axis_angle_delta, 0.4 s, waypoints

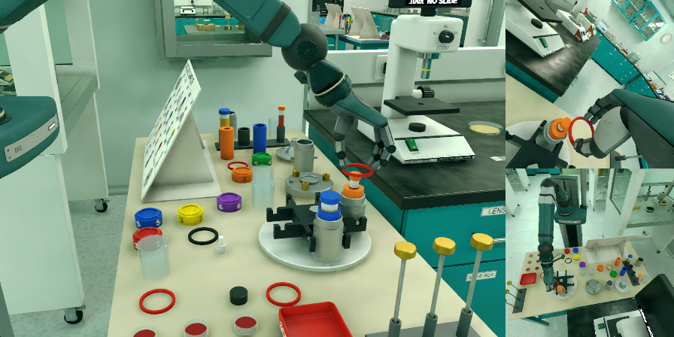R 749 28 178, 0 0 -100, 100 2 0, 39, tips 15 19 124, 21 72 125, 4 75 125. Base. Camera 554 -738 485, 0 92 -39, 100 0 0

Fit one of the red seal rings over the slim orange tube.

position: 0.4 2.9 -1.0; rotation: -0.01 0.00 1.00 2.2; gripper: 2.5; thumb: 0.0 0.6 -0.1; index: 0.0 -0.3 -0.1; middle: 0.0 -0.3 -0.1
base: 0.0 0.0 0.0
